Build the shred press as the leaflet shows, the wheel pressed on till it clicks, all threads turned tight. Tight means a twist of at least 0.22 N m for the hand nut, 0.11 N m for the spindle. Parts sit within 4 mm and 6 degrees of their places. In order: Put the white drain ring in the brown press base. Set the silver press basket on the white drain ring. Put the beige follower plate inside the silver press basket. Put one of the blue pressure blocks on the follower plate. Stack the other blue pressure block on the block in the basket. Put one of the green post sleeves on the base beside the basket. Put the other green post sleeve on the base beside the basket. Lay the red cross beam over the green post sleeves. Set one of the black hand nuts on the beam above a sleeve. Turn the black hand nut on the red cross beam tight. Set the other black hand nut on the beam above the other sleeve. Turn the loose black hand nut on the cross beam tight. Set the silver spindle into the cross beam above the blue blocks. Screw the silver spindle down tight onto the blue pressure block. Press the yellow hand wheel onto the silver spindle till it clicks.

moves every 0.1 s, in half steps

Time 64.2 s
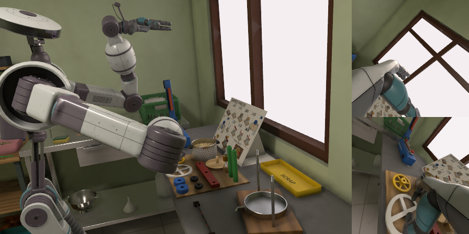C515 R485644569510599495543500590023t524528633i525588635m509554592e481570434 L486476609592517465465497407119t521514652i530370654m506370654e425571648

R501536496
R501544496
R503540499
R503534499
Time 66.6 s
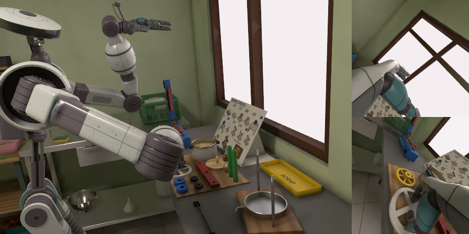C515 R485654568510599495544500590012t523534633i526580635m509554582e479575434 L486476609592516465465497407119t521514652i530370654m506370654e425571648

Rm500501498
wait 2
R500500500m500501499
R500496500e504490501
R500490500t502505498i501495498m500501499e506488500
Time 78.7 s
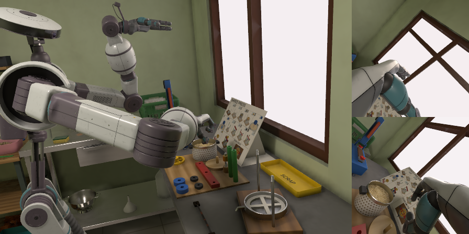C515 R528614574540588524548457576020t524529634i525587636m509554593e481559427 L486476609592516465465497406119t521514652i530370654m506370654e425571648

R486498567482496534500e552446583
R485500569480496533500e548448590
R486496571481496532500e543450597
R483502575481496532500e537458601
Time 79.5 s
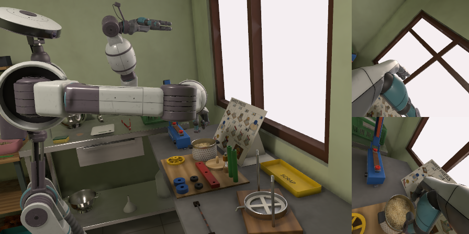C515 R520616602501600500553499585020t524529634i525587636m509554593e496544466 L486476609592517465465497406119t521514652i530370654m506370654e425571648

R492516525
R494520511
R499518502
R503516499
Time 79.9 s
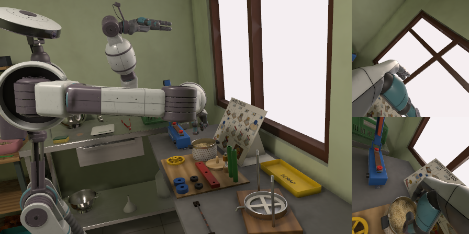C515 R519620605500600500553500585020t524529634i525587636m509554593e496546470 L486476609592517465465497407119t521514652i530370654m506370654e425571648

R502512501
R500508500
hold
hold
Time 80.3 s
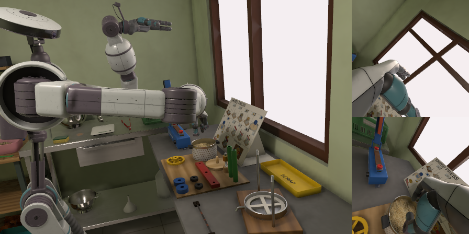C515 R519622605500600500553500585020t524529634i525587636m509554593e496548470 L486476609592517465465497407119t521514652i530370654m506370654e425571648

R500500500
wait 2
Rt500499501i500503501m500500501
Rt500486512i499520506m499506514
Rt500462516i500540505m497534541
Rt498441505i504561496m497573543
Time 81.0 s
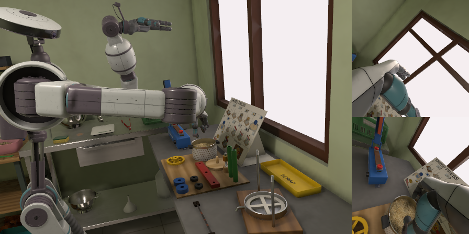C515 R519622606500600500553500585050t524514646i524607642m507561611e496548470 L486476609592517465465497407119t521514652i530370654m506370654e425571648

Rt497444488i506551490m498593523
Rt497463481i505532489m500572499
Rt498484487
Rt500494494m501513494
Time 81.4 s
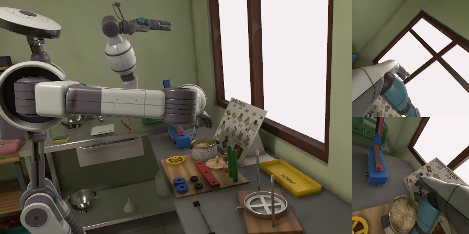C515 R519622606500600500553500585119t521459635i530658632m505653635e496548470 L486476609592517465465497407119t521514652i530370654m506370654e425571648

Rt501498497
hold
hold
R500502500i500498501
R502518501t500504503i500494505m500496504
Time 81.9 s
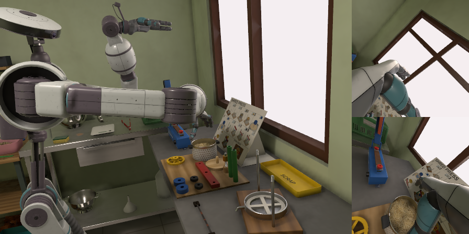C515 R519622606500600500553500585119t522455630i530660631m506660632e496548470 L486476609592517465465497407119t521514652i530370654m506370654e425571648

R502534501t500507507i500491508m500493507
R502544501t500511510i500492507m500490509
R502544501t500509508i500495505m500495505
R502544501t500505504i500496504m500495505e497516508
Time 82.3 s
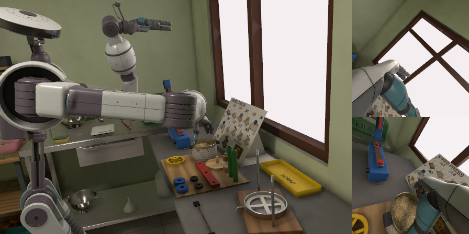C515 R519630606500600500553500585119t522465639i530651639m506651640e495553471 L486476609592517465465497407119t521514652i530370654m506370654e425571648

R500542500m500497502
R500532500i500498501
R498524499t500498499i500498501
R500512500t499500500i500497501m500498501
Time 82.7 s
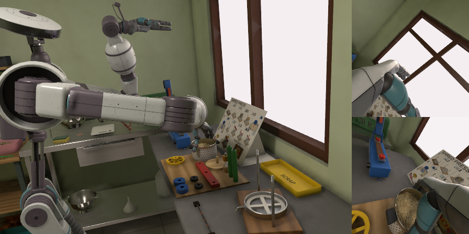C515 R519638606500600500553500585119t522467641i530648642m506648642e495556472 L486476609592517465465497407119t521514652i530370654m506370654e425571648

Ri500501500m499500500
Ri500499500
Rt500501500i500501499m500501500
Ri500498501m500499501
Rt500505503i500497503m500496504
Rt500505503m500495504
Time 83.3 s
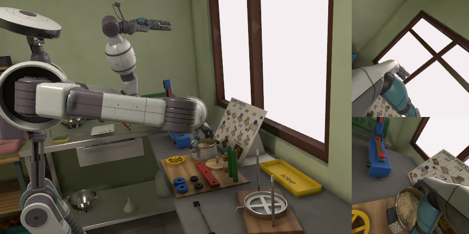C515 R519638606500600500553500585119t521470642i530646643m506647644e495556472 L486476609592517465465497407119t521514652i530370654m506370654e425571648

Rt500505503i500496503m500495503
Ri500495504m500495504
Ri500495504m500495504
Rt500501501i501500500m500495503
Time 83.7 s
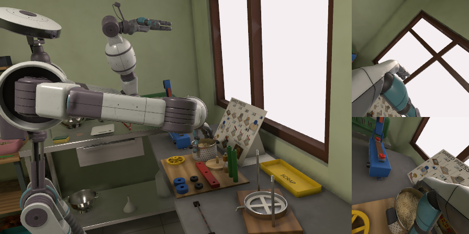C515 R519638606500600500553499585119t521475645i530643647m506640649e495556472 L486476609592517465465497407119t521514652i530370654m506370654e425571648

Rt500502502i500500499m500494504
Rt500503502m500499500
hold
Rt500504502
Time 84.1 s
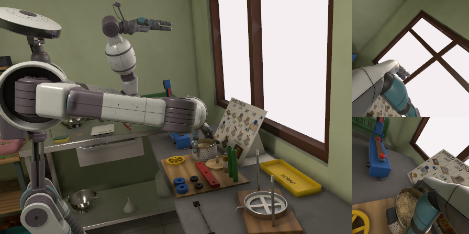C515 R519638606500600500553500585119t521477647i530643646m506639650e495556472 L486476609592517465465497407119t521514652i530370654m506370654e425572648

Rt500504502
hold
Rt500504502
hold
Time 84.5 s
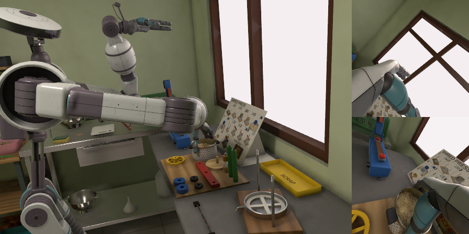C515 R519638606500600500553500585119t521482649i530643646m506639650e494556472 L486476609592517465465497407119t521514652i530370654m506370654e425571648

hold
Rt501502501
Rt501502501
hold
Rt500501501
Rt500511502i500491503m500494501
Rt500527504i500481506m500488502
Rt501541503i500474507m500483502
Rt500535503m500483503
hold
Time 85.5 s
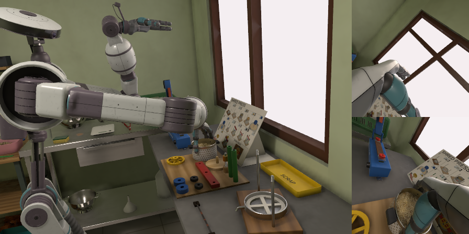C515 R519638606500600501553499585119t522491651i530637647m505638650e494556472 L486476609592517465465497407119t521514652i530370654m506370654e425571648

hold
R498494499i499479506
R498488499
R500480500
R502470501
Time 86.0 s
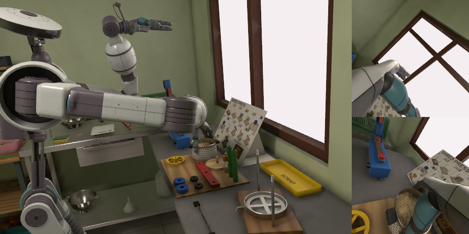C515 R519637605500600500554500584119t522490652i530637648m505637651e495556471 L487476609592517465465497407119t521514652i530370654m506370654e425571648

R499468502
R497468501
hold
R500488500
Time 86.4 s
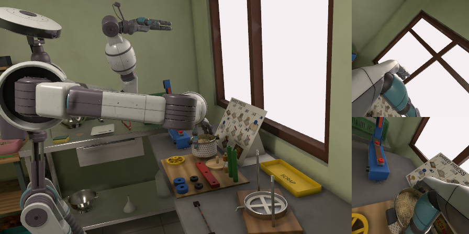C515 R519632606500600500553500585119t522490652i530637647m505637651e495553471 L486476609592516465465497407119t521514652i530370654m506370654e425571648

hold
hold
R497476495
R496458488e505474487
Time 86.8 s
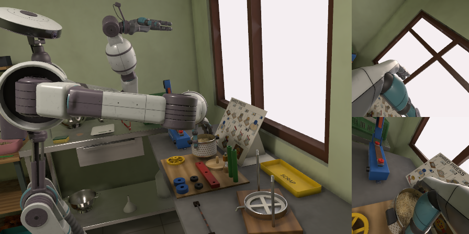C515 R519629605500600500553500585119t522490652i530637647m505637651e495553470 L487476609592517465465497407119t521514652i530370654m506370654e425571648

R494444466e502466463
R491444438500502500500e498468438
R488446416500504500500e492468417
R489450403500504500500e485470408
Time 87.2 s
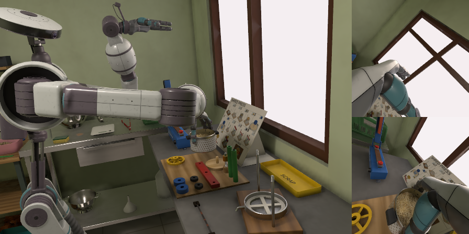C515 R518619591501600500555499584119t522490652i530637647m505637651e495546458 L487476609592516464464497407119t521514652i530370654m506370654e425572648

R488454399500504500500e478472402
R490456397500506500500t499535503m501484502e474472402
R489464395497506501500e468476402
R492466394497506501500e461478402
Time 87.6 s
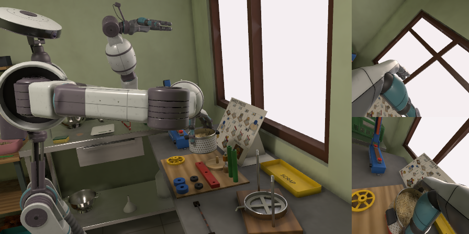C515 R516611569501600500558499581119t522490652i530637647m506637651e489541436 L487476609592516464464497407119t521514652i530370654m506370654e425572648

R496468393500506500500e457478403
R497476391500506500500e452480404
R497480389497508501500e447484406
R501478391497508501500e440482410
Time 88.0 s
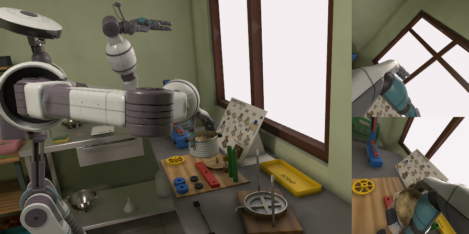C515 R515606546501600500563499578119t521490652i530637648m506637651e479537415 L487476609592517464464497407119t521514652i530370654m506370654e426572648

R503482391500506500500e435484412
R505486392500506500500e432486415
R508492391498508499500e432490422
R514488391500508500500e428488427
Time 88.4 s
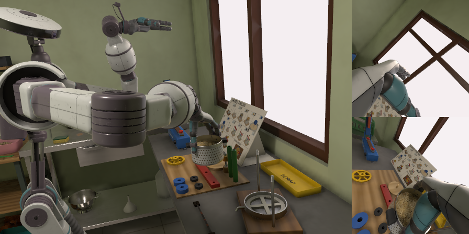C515 R517604522501600500566499575119t521490652i530637648m506637651e464534397 L486476609592516464464497407119t521514652i530370654m506370654e425572648

R516494391500508500500e428490433
R520496393498508499500e430492440
R523498394498506499500e435492450
R531502396500506500500
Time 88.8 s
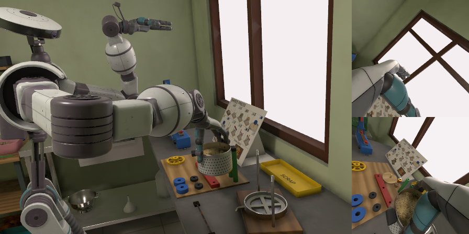C515 R522605499501600500570499571119t521490652i530637648m506637651e448533383 L486476609592516464464497407119t521514652i530370654m506370654e425571648

R540506402500508500500t500535502i499480505m501483502
R549510405498508499500
R562514416498506499500
R573518428499506497500
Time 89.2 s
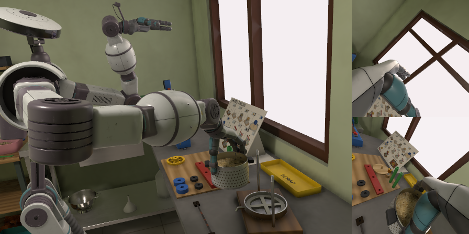C515 R532608481501600500573499568119t522491652i530637647m506638651e440532378 L486476609592517465464497407119t521514652i530370654m506370654e425571648

R584520444499506497500
R588524460
R584522478500504500500
R573518489e541504529
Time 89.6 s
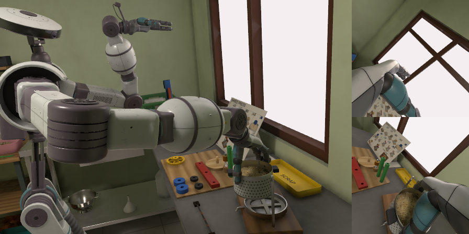C515 R550614472500600500575500566119t522491652i530637647m506638651e447534382 L487476609592517465465497407119t521514652i530370654m506370654e425571648

R558514498499502497500e537500527
R541510503
R520510503
R506512502
